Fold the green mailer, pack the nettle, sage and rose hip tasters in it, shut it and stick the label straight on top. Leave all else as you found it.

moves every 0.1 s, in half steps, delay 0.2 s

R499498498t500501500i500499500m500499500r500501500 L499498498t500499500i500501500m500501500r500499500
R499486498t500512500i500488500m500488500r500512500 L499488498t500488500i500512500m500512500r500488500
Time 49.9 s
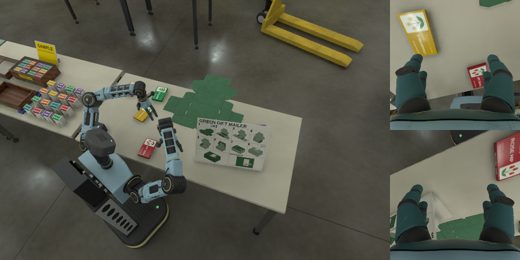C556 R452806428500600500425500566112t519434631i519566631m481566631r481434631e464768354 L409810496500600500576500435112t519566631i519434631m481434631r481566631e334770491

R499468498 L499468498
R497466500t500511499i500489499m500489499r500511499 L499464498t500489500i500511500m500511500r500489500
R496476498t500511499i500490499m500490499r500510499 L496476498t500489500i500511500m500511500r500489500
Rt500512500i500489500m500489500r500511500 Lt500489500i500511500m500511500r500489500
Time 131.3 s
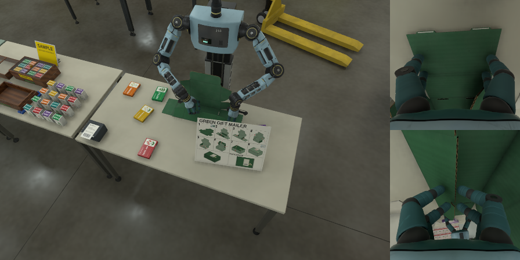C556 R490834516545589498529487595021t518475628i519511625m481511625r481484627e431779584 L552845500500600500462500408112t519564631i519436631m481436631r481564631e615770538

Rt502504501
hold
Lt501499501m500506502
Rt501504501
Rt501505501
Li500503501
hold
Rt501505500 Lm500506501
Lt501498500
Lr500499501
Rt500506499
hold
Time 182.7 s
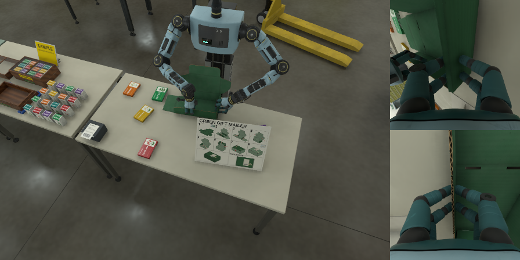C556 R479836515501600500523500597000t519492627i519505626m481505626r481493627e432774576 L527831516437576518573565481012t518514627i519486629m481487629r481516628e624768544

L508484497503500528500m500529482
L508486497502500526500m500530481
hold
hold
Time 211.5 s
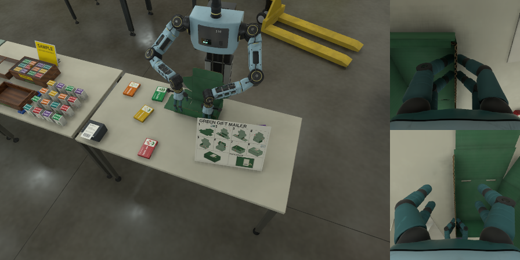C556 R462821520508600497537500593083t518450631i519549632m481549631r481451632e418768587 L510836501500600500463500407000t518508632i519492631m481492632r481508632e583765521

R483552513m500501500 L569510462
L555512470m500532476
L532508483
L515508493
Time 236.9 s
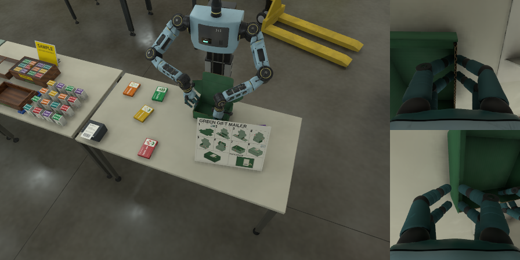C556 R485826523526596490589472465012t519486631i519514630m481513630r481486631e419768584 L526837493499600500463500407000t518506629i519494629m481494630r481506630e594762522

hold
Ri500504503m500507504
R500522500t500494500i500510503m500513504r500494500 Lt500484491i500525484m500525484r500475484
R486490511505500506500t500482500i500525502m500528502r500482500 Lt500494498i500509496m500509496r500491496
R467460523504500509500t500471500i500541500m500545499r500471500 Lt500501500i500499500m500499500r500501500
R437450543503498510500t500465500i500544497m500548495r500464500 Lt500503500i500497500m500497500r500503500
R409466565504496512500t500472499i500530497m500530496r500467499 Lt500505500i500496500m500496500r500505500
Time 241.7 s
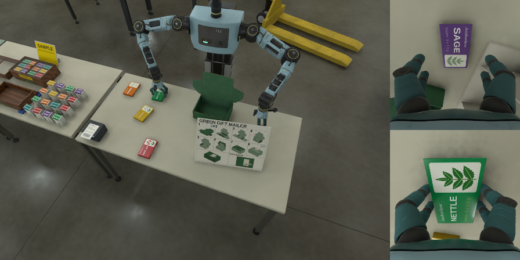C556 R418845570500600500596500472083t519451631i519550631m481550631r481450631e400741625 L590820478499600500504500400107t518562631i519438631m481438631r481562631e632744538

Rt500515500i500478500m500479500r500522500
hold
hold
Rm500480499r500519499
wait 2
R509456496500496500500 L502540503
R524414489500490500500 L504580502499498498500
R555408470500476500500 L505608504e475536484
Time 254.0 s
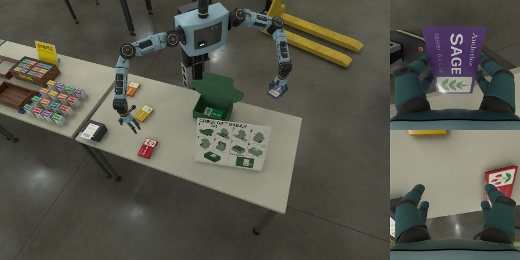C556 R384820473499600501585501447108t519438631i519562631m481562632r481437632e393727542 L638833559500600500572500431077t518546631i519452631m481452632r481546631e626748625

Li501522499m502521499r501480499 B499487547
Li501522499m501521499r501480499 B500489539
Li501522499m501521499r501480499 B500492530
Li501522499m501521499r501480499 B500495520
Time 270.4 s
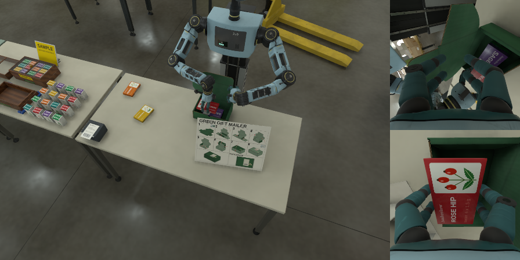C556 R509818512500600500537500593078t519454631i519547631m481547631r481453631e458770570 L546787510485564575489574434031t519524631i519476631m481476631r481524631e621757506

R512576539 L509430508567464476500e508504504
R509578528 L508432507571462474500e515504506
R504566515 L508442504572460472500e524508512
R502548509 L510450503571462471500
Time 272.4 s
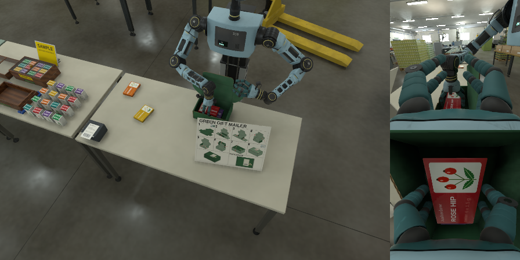C556 R511835518500600500537500593094t518445631i519555631m481555631r481445631e460776575 L553773512405483525526496597031t519524631i519476631m481476631r481524631e663760549

L538526549472530486500e501504517
L519516525482520493500
hold
hold
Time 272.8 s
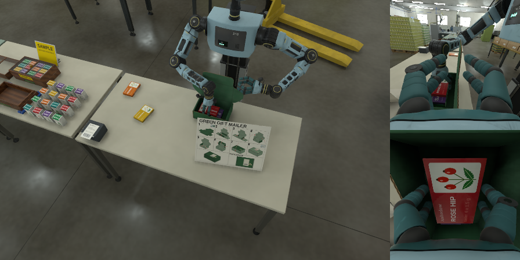C556 R511835518500600500537500593094t518445631i519555631m481555631r481445631e460776575 L561778521406499534534497594031t519524631i519476631m481476631r481524631e665758554

L501500504
hold
hold
L498500504
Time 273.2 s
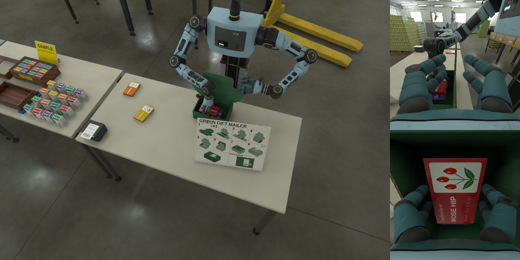C556 R511835518500600500537500593094t518445631i519555631m481555631r481445631e460776575 L561778522407500537537498593031t519524631i519476631m481476631r481524631e665758554

L496500505
L496498505
hold
hold
hold
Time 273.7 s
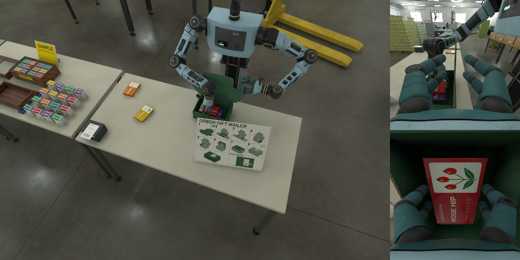C556 R511835518500600500537500593094t518445631i519555631m481555631r481445631e460776575 L561778522407500537537498593031t519524631i519476631m481476631r481524631e665758554

R498446501500502500500
R497400500500508497500t500507500i500494500m500494500r500506500
R490398497498530491500t500513500i500488500m500488500r500512500
R484434495499554483500t500513500i500488500m500488500
R484472495504572479500t500513500i500488500m500488500r500511500
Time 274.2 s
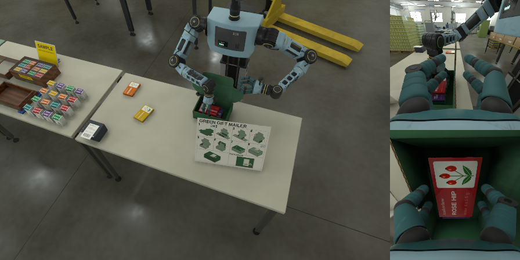C556 R511825518501600499540500592087t518449631i519552631m481552631r481448631e457773574 L561778522407500537537498593031t519524631i519476631m481476631r481524631e665758554

R484494495511580479500t500512500i500488500m500488500r500511500
R486504498517580479500t500512500i500488500m500488500r500512500
R486506498521580481500t500512500i500488500m500488500r500512500
R489504499521580481500t500505500i500488500m500488500r500512500
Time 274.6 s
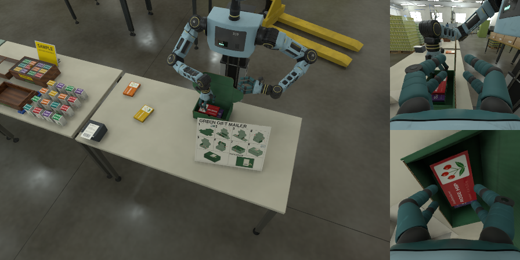C556 R509820517511599499570493571059t518464631i519539631m481539631r481460631e456774577 L561778522407500537537498593031t519524631i519476631m481476631r481524631e665758554

R489504499522580483500t500505500i500495500m500495500r500507500
R490504500524580482500i500495500m500495500r500506500
R488502501524580482500i500497499m500497499r500503499
R488502501524580482500t500506498i500490497m500489497r500510497
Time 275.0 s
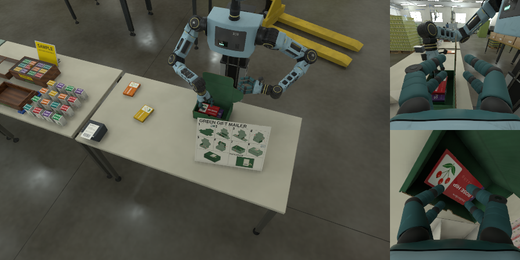C556 R507821516524597504593476528037t518474631i519527631m481527631r481473631e457778581 L561778522407500537537498593031t519524631i519476631m481476631r481524631e665758554

R488502501524580482500t500502499i500496499m500496499r500504499
R487502500525580481500t500506499i500491498m500491498r500510498
R487502500525580481500t500498501i500503501m500503501r500497501
R486502498525578481500
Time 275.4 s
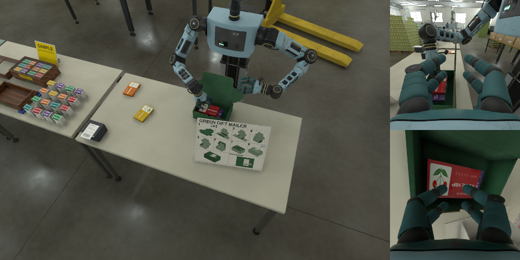C556 R505821516536593503591465477025t518479630i519520630m481520630r481480630e458781585 L561778522407500537537498593031t519524631i519476631m481476631r481524631e665758554

R486500498525578481500i500505502
R485500497527578479500m500503501
R481500495529578478500
R478500491529578478500
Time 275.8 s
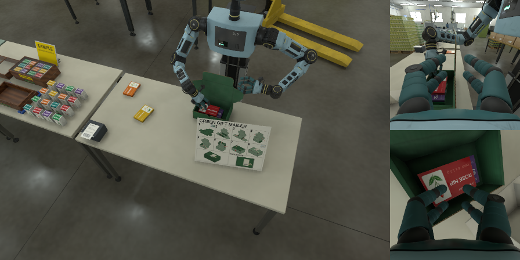C556 R503821515548588497564463432028t518478631i519522630m481522630r481478631e459784591 L561778522407500537537498593031t519524631i519476631m481476631r481524631e665758554

R474498489530576477500
R468496484532574476500
R461494479533574474500
R458492474537572472500
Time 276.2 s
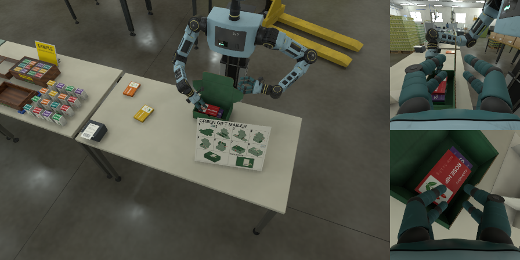C556 R500821513556582487519472406030t518477631i519523631m481523631r481477631e461787596 L561778522407500537537498593031t519524631i519476631m481476631r481524631e665758554

R458492474534568472500
R471494482523546480500
R484498492511524491500
hold
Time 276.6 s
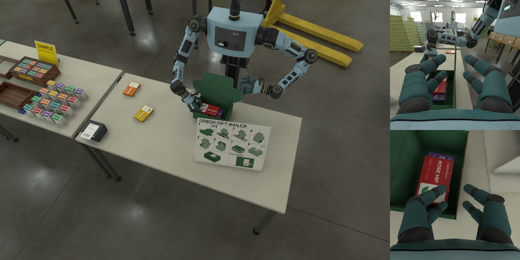C556 R493820508562576478473494404030t518477631i519523631m481523631r481477631e463788596 L561778522407500537537498593031t519524631i519476631m481476631r481524631e665758554

hold
hold
R515516496i500499500 L473500513498500501500t500499500i500501500m500501500r500499500e487526503
R531534491t500504499i500492498m500493498r500506499 L444500523t500496500i500504500m500504500r500496500e476542498
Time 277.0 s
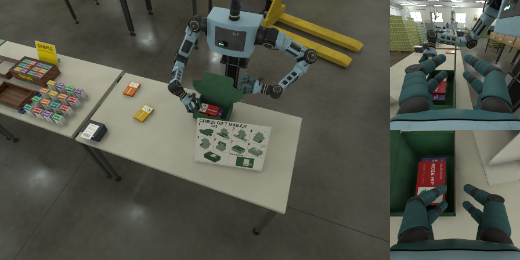C556 R491819507562574475463500407030t518477631i519523631m481523631r481477631e464788596 L561778522407500537537498593031t519524631i519476631m481476631r481524631e665758554

R543548487t500503500i500496500m500496500r500504500 L425498530t500493498i500510497m500509498r500490497
R543550487t500506498i500490497m500490497r500509497 L420498531t500495500i500504500m500504500r500495500
R540548487t500502501i500499501m500498501r500502501 L422498532497500500500t500496500i500504500m500504500r500496500
R539544488t500505499i500491498m500492498r500508498 L428498530t500497501i500502501m500503501r500498501
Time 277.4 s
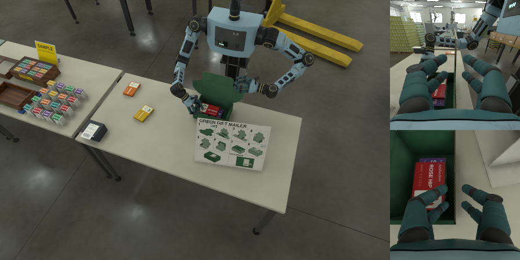C556 R495824505562574476463500407023t518480630i519519630m481519630r481480630e466789595 L553778525407500537537499593024t519520631i519480631m481480631r481520631e662764554

R531536491t500500501i500502501m500501501r500499501 L450498523t500496501i500503501r500496501
R522524496t500504499i500493498m500493498r500506498 Lt500495500i500504500m500504500r500496500
R512514499t500511496i500483493m500483493r500515494 Lt500494500i500505500m500504500r500495500
Rt500519491i500471484m500472484r500527485 Lt500494500i500505500m500505500r500495500
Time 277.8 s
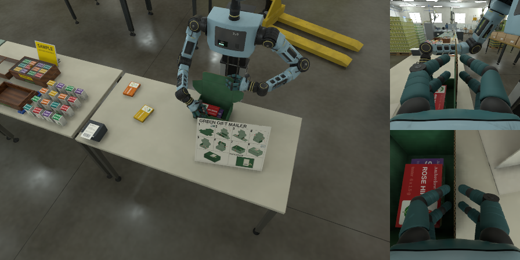C556 R502832503562574476463500407013t518484630i519513630m481514629r481487629e470790593 L541778530407500537537500593015t519515631i519484631m481484631r481516631e656770550

Rt500519490i500472482m500472483r500527483 L500498503t500495500i500505500m500504500r500495500
Rt500515492m500476484r500526483 Lt500494500i500505500m500504500r500495500
Li500505500m500504500r500495500
Ri500476484 Lt500499499i500500499m500504500r500495500
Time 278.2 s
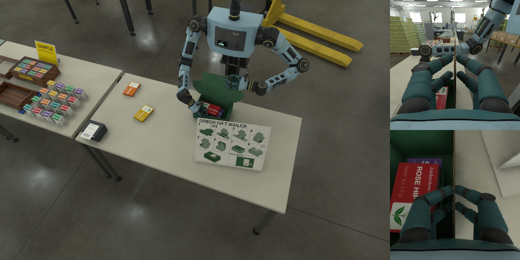C556 R503834502562575476463500407000t518492627i519505627m481505627r481492627e471790592 L540778530407500537537500593003t519508632i519489631m481489631r481510631e656770550

Lt500496498i500504498m500502499r500497499
L498500501506500498500t500487493i500518491m500515492r500484491
L496502491529500488500t500479488i500530482m500528482r500472481
L491506479556500477500t500475484i500536474m500534475r500467475
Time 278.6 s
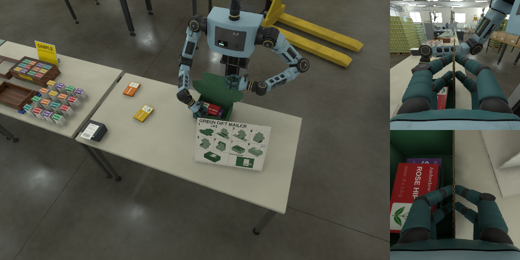C556 R503834502562575476463500407000t518492627i519505627m481505627r481492627e471790593 L540778530407500537537499593000t519505631i519491631m481491631r481506631e656770550

L488510471575500470500t500476485i500535476m500533476r500469477
L488516469583500467500i500534476
L490522470586500467500
L491526474584500466500e490492464
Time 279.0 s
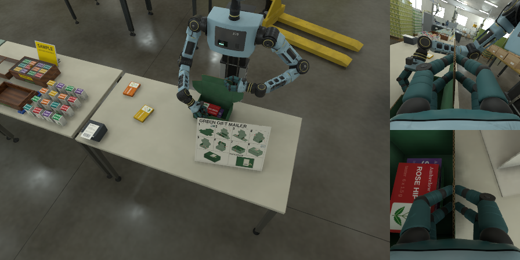C556 R503834502562575475463500407000t518492627i519505627m481505627r481492627e471790593 L538779527407500537535465587000t519505631i519493630m481492630r481505630e655770546

L493530478584500466500
L494534482586500464500
L495538484586500464500
L496540488584500466500
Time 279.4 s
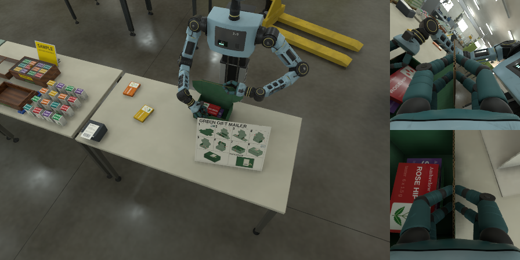C556 R503834502562575475463500407000t518492627i519505627m481505627r481492627e471790593 L536782522407499537524421556000t519505631i519493631m481493630r481505630e652769540

L498540494583500464500e491506492
L502540499583500464500e490508497
L502542503583500464500e491514504
L504540505578500468500e492510503
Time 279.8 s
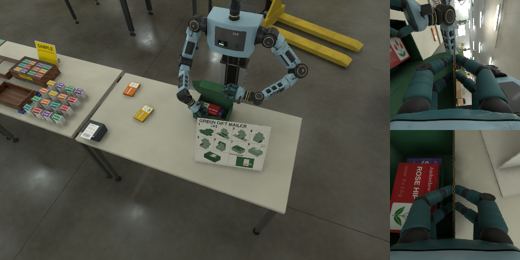C556 R503834502562575475463500407000t518492627i519505627m481505627r481492627e471790593 L536789519407499537504400509000t519505631i519493631m481493630r481506630e650770537

L504530505556500477500
Lm500531478r500467476
hold
L501504502499500498500t500481490i500527484m500524485r500474484
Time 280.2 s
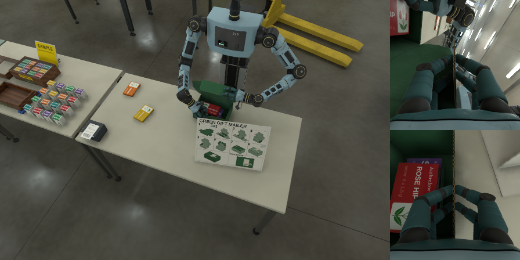C556 R503834502562575475463500407000t518492627i519505627m481505627r481492627e471791593 L536794520407499537488406467000t519505631i519493631m481494630r481506630e649771538

L504498499485500504500t500493497i500510496m500509496r500490496
L509492496472500509500t500501500i500499500m500499500r500501500
L515488493461500515500t500503500i500497500m500497500r500503500
L521484491455500517500t500504499i500495499m500495499r500504499
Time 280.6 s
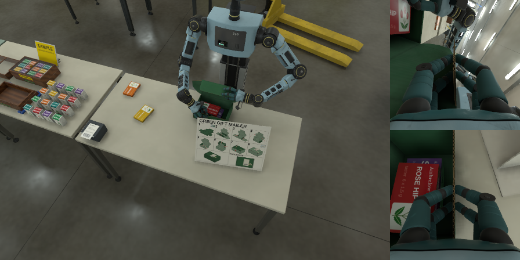C556 R503834502562575475463500407000t518492627i519505627m481505627r481492627e471791593 L536794520407500537488406469000t519506631i519492631m481493630r481508631e649771538

L536478488446500521500t500516499i500485500m500483500r500515499
Rt500511495i500481488m500482489r500521488 L552472483437500523500t500517499i500487500m500487501r500516499
Rt500504499i500493497m500493497r500507497 L570468479429500526500t500515498i500491500m500490501r500511499e529484531
Rt500499500i500501500m500501500r500499500 L583468477426502529500t500508499r500503500e529486538
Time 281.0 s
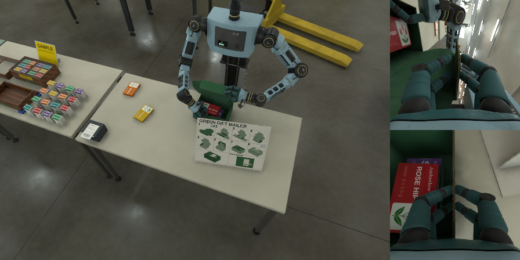C556 R503834502562575476463500407000t518492627i519505627m481505627r481492627e471791593 L540791517407500537499400497019t519519631i519483631m481483630r481517631e651770539

Rt500497500i500503500m500503500r500497500 L596468477425502530500t500501500e525494549
R501500502t500496500i500504500m500504500r500497500 L599472477429502529500t500496501e524492547
L570480486450500521500t500494501
Rt500499500i500503500m500503500r500498500 L536490495
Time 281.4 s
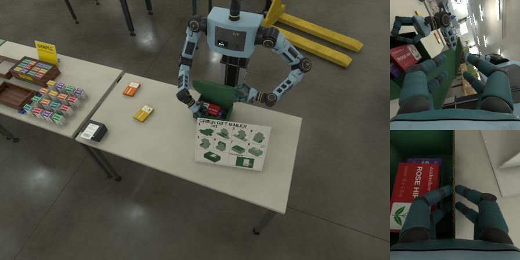C556 R503834502562574475463500407002t518489628i519508628m481508627r481490628e471791593 L555785513407501537515409540035t519528630i519477631m481477631r481524631e657767545

Rt500499501i500505501m500504501r500497501
Rr500498501
hold
R494492505 L500498503496504498500
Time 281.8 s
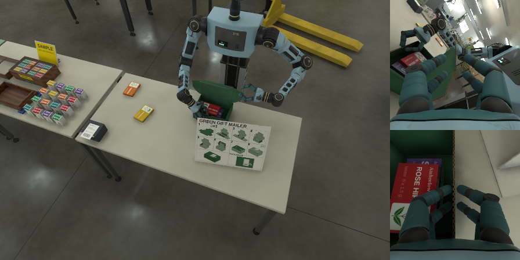C556 R504834502562575475463500407009t518487628i519512628m481512628r481487628e471791592 L562783511407500536521418553030t519523631i519477631m481477631r481524631e659766550

R467460516r500499500 L500498500478512484500
R438422530501500502500t500495501i500505501m500505501r500495501 L500496500457524467500
R428394550503500508500t500493502i500507502m500507502r500493502e454488532 L500494500444530457500
R434384568508500517500t500493502i500507502m500508502r500493502 L498494501438534452500
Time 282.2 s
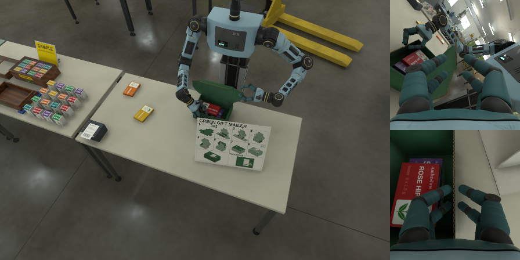C556 R500830504562575475463500407012t518486629i519514629m481513628r481486629e470790593 L562784511409507540519421558030t519523631i519477631m481477631r481524631e659765548

R453382586513500527500t500495501m500506502 L500494500438534452500
R469384597518498537500i500503501m500504501r500497501e434466525 L501496502436534453500
R478384603520498540500r500498500e408440515 L503496500436534453500
R482386605522498541500i500502500r500498500e390410504 L501496502437534450500
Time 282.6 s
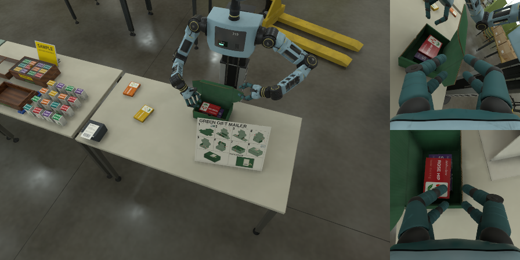C556 R490811516552582479462500407027t518478631i519521631m481521631r481479631e462788600 L562784511426548548515443581030t519523631i519477631m481477631r481523631e660756537

R484388608523498543500t500499500e385388495 L498496501437534450500
R483396603522498541500i500501500e402382487 L498496501437534450500
R487428575516498528500e437414487 L498498501436534453500
Re471454492 L498496501440532455500
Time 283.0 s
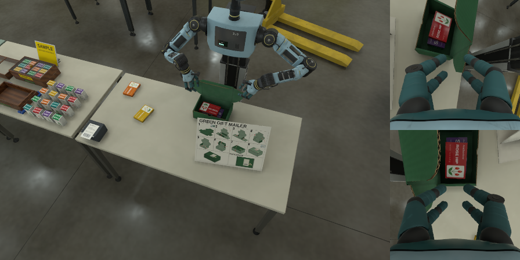C556 R486791534529595489463501407030t518477631i519523631m481522631r481477631e444775603 L563784511455582535521472594030t519523631i519477631m481477631r481523631e655754528

R498488514507500502500 L498496501458522469500
hold
L501500502494504495500
L502500503
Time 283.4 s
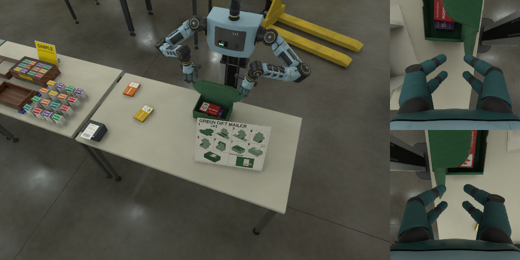C556 R485784541520598495463503407030t518477631i519523631m481522631r481477631e436764602 L563784510480597511533496594030t519523631i519477631m481477631r481524631e645756519

hold
hold
R500500503
B496499500
B486496501
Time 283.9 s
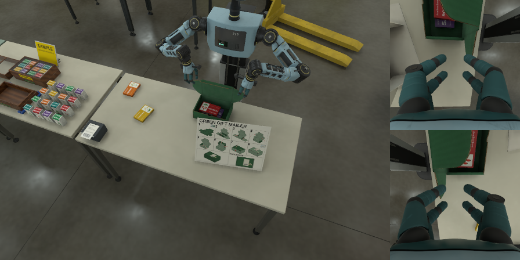C556 R485784541520598495463503407030t518477631i519523631m481522631r481477631e436764601 L564784510481598510534497594030t519523631i519477631m481477631r481524631e644756518

B475493502
B474492502
B484495501
hold
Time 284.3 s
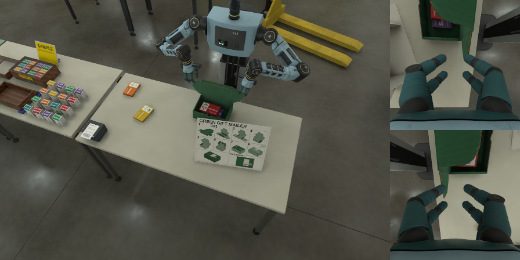C556 R486784545520598496463504407030t518477631i519523631m481522631r481477631e437763607 L564785514481598511534496594030t519523631i519477631m481477631r481523631e645756524

hold
hold
hold
hold
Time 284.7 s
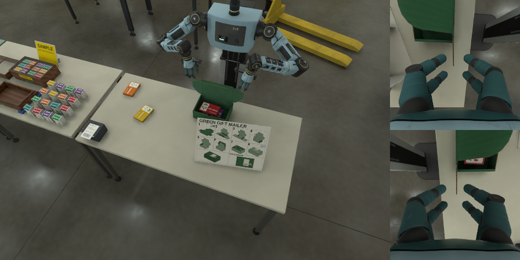C556 R486784551520598495463503407030t518477631i519523631m481522631r481477631e437764611 L565784521481598510534497594030t519523631i519477631m481477631r481524631e645756529

hold
hold
hold
hold
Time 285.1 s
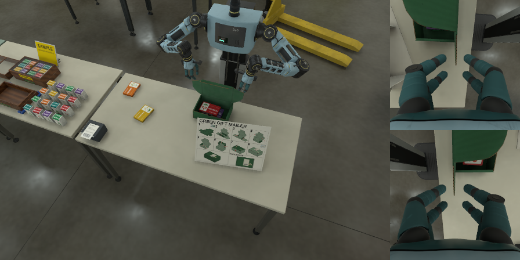C556 R486784551520598495463503407030t518477631i519523631m481522631r481477631e437764611 L565784521481598510534497594030t519523631i519477631m481477631r481524631e646756529

hold
hold
R508520504498500501500t500502500i500498500m500499500r500502500e496496508 L499520508t500498500i500502500m500501500r500498500
R512544503t500504499i500494499m500494499r500506499e492492516 L494544509497502500500t500496499i500505499m500505499r500495499
